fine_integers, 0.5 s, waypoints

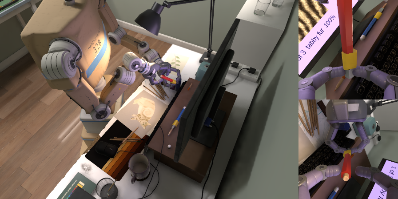R 411 -80 246, 63 29 -72, 66 29 70, 23, tips 0 -21 130, 0 19 131. L 476 -57 177, 62 -78 -13, -60 -35 -72, 9, tips 0 14 130, 0 -11 131. Base. Camera 373 -811 1020, -4 61 -79, 100 3 -3
41089,-8000,24571,14129,21669,8832,2333,0,-2065,13020,0,1929,13057,47617,-5710,17749,15225,-17541,20310,876,0,1423,13017,0,-1113,13082,0,0,0

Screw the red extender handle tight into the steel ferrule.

39822,-8514,26044,14131,21672,8831,2186,0,-1986,13012,0,1992,13043,47626,-5710,17768,15223,-17540,20315,0,0,-728,11479,0,2245,9599,-2,5,-1
